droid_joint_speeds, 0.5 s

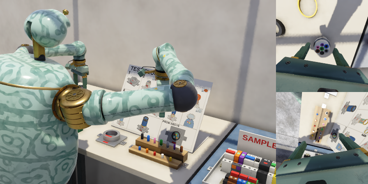R joints 116 53 -91 111 -117 121 -116, 454 -245 202, -1 0 -100, 72 69 -1, 110. L joints 95 58 -89 70 121 -105 43, 558 463 65, 0 0 -100, 2 100 0, 77. Torso joints 279. Base. Camera -456 -1060 748, 64 67 -37, 73 -69 2

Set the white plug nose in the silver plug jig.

[0.00, 0.00, 0.00, 0.00, 0.00, 0.00, 0.00, 0.00, -0.03, -0.01, 0.00, -0.02, -0.02, 0.04, -0.03, 0.60, 0.000, 0.000, 0.000, 0.000]
